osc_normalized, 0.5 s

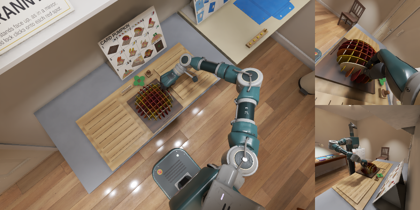R 523 -255 126, 2 24 -97, 9 97 24, 0, tips 15 40 124, 17 53 126, 7 44 67, -10 41 60, -21 41 54. Base. Camera 274 37 1082, 20 -19 -96, -65 -76 1

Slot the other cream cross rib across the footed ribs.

[0.000, -0.006, -0.087, 0.159, -0.025, -0.013, 1.00, 0.000, 0.000, 0.000, 0.000, 0.000, 0.000, 0.000, 0.000, 0.000, 0.000, 0.000, 0.000, 0.000, 0.000, 0.000, 0.000, 0.000, 0.000]
